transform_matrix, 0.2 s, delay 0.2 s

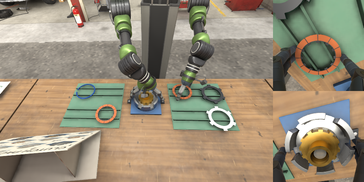R 490 13 29, 0 1 -100, 4 -100 -1, 126, tips 0 -84 140, 12 83 141, -12 85 140. L 399 205 17, 0 0 -100, 90 -43 0, 102, tips 0 60 146, 12 -58 148, -12 -60 147. Base. Camera 885 67 588, -60 -16 -78, -21 98 -4
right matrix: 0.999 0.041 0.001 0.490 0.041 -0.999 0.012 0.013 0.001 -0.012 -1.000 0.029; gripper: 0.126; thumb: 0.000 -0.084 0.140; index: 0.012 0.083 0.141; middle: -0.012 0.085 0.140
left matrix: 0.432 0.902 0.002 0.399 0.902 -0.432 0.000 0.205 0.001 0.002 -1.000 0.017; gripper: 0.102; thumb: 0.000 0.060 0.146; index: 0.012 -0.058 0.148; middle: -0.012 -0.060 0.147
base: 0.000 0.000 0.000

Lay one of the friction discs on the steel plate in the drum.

right index: 0.012 0.084 0.141; middle: -0.012 0.084 0.141
left matrix: 0.431 0.902 0.003 0.399 0.902 -0.431 0.000 0.206 0.001 0.003 -1.000 0.017; gripper: 0.092; thumb: 0.000 0.050 0.148; index: 0.012 -0.072 0.144; middle: -0.012 -0.049 0.148
